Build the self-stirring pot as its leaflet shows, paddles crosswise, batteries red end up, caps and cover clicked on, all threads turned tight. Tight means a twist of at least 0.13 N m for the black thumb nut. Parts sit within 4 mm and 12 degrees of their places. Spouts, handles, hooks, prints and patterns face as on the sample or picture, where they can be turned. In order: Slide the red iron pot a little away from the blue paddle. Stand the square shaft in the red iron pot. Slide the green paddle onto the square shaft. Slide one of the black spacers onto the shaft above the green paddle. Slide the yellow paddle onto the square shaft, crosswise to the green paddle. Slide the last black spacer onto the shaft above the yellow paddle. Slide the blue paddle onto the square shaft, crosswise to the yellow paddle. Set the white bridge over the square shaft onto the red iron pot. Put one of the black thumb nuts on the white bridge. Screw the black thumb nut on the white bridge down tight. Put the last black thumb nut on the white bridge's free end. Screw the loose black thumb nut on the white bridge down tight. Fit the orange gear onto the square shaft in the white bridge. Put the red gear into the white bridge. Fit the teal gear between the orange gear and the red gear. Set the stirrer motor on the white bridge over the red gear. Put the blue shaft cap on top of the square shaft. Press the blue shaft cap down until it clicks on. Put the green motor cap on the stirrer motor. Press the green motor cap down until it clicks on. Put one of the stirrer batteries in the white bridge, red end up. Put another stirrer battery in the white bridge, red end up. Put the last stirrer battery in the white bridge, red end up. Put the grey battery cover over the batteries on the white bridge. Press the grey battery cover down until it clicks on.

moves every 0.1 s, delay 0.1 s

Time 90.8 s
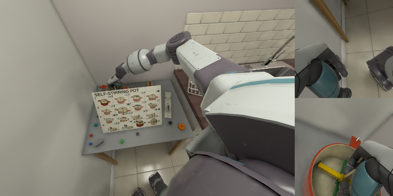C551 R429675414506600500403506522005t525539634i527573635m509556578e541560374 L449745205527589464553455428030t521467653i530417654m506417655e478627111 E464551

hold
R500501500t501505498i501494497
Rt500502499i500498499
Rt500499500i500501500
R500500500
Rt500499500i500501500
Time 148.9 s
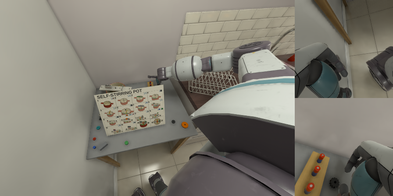C551 R529672430500600504516496599019t524531633i525585635m509555592e613561353 L449745205527589464553455428030t521467653i530417654m506417655e478627111 E464551

R496521502
R496523503
R497521503
R498517501500500501500
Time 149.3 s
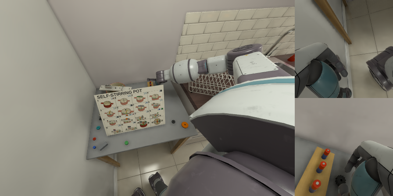C551 R527680430500600503516497599019t524531633i525585635m509555592e610565355 L449745205527589463553455428030t521467653i530417654m506417655e478627110 E464551

R500512501
R500509500
R500505500
hold
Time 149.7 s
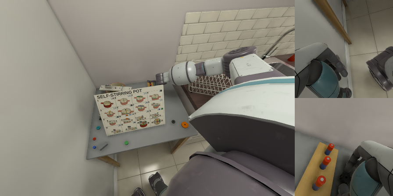C551 R527685431499600503516497599019t524531633i525585635m509555592e608568356 L449745205527589464553455428030t521467653i530417654m506417655e477627111 E464551

hold
R500501500t500503500i500497500
Rt500505500i500495500
hold
Ri500495500
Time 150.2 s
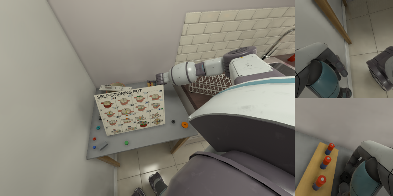C551 R527685431499600504516497599014t524534633i526582635m509555592e608568356 L449745205527589464553455428030t521467653i530417654m506417655e478627111 E464551

Ri500496500
Rt500502500i501496500
Rt500499500i500499500
Rt500501499i500498499m500500498
Rt501504498i501495498m500499496
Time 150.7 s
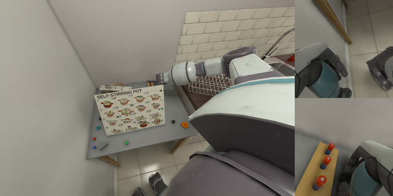C551 R527685431499600504516497599011t524535633i526578635m509555592e608568356 L449745205527589464553455428030t521467653i530417654m506417655e478627111 E464551

Rt501505498
R499496499t501506498i501494498m500500496e500495502
R497488498t500506499i501494498m500500496
R493476495m500500496
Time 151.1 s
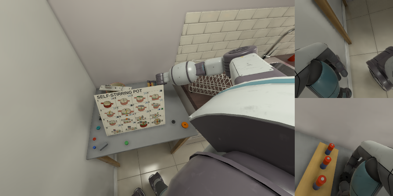C551 R527684430499600504516497599009t525537632i527577635m509554587e608567355 L449745204527589463553455428030t521467653i530417654m506417655e478627110 E464551

R488464490i501494498m500500496
R481460486500499499500m500500496
R472460485500498499500
R461466485499496500500t501506498m500501497e489492508
